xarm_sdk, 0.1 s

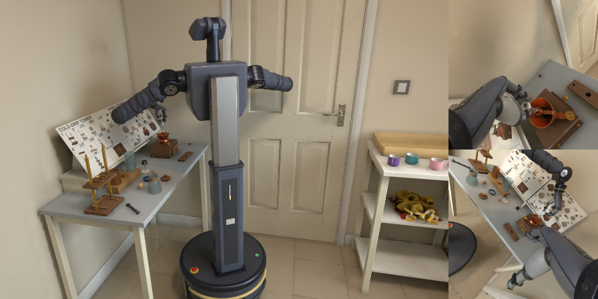R 360 -111 1047, 0 0 -100, 18 98 0, 96, tips 15 -12 123, 21 106 124, 4 106 125, -13 107 122, -28 104 102. L 526 236 986, 0 -1 -100, -70 71 -1, 13, tips 14 -30 124, 24 -57 126, 6 -59 125, -10 -43 57, -22 -41 51. Base. Camera -1469 415 1541, 89 -27 -36, -30 -95 -3
right.set_servo_cartesian([360.3, -110.8, 1047.1, -180.0, 0.0, 169.8])
right.set_gripper_position(850)
right.move_thumb(14.9, -12.0, 123.1)
right.move_index(21.1, 105.7, 124.2)
right.move_middle(4.0, 106.3, 125.3)
right.move_ring(-12.5, 106.7, 121.6)
right.move_little(-28.1, 104.4, 102.2)
left.set_servo_cartesian([526.5, 236.0, 986.3, -179.7, -0.4, -135.6])
left.set_gripper_position(114)
left.move_thumb(14.2, -29.9, 124.2)
left.move_index(23.9, -56.8, 125.6)
left.move_middle(5.7, -58.8, 125.5)
left.move_ring(-10.2, -42.7, 56.7)
left.move_little(-21.6, -41.4, 51.5)
base.move(0.0, 0.0, 0.0)

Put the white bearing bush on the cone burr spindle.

right.move_index(21.1, 105.6, 124.3)
left.set_servo_cartesian([525.4, 235.9, 981.7, -179.8, 0.3, -136.1])
left.set_gripper_position(0)
left.move_thumb(15.3, -38.7, 121.9)
left.move_index(22.8, -52.3, 124.0)
left.move_middle(5.7, -54.7, 123.7)
left.move_ring(-10.6, -42.1, 55.9)
left.move_little(-21.5, -41.4, 51.1)
